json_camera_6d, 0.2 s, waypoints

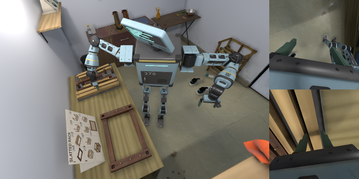R -410 -21 1384, 9 63 77, 37 70 -62, 42. L 606 136 1045, 9 63 77, -98 -6 17, 110. Base. Camera 1084, -9 -63 -77
{"right": {"position": [-0.410, -0.021, 1.384], "rotation": [0.925, -0.342, 0.168, 0.369, 0.696, -0.616], "gripper": 0.042}, "left": {"position": [0.606, 0.136, 1.045], "rotation": [-0.154, 0.774, -0.614, -0.984, -0.064, 0.166], "gripper": 0.110}, "base": [0.000, 0.000, 0.000]}

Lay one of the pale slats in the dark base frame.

{"right": {"position": [-0.408, -0.012, 1.395], "rotation": [0.925, -0.342, 0.169, 0.370, 0.696, -0.615], "gripper": 0.042}, "left": {"position": [0.606, 0.136, 1.045], "rotation": [-0.154, 0.774, -0.614, -0.984, -0.064, 0.166], "gripper": 0.110}, "base": [0.000, 0.000, 0.000]}
